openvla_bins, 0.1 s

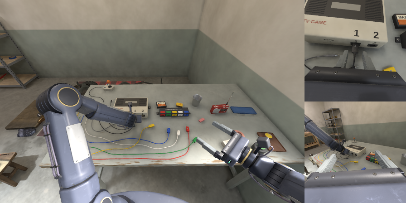R 223 122 482, -65 -45 61, 76 -43 49, 110. L -122 119 842, -1 11 99, 100 -1 1, 39. Camera 701, 0 -74 -67

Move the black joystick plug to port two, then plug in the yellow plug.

128 128 128 128 128 128 255 128 128 133 128 128 128 91
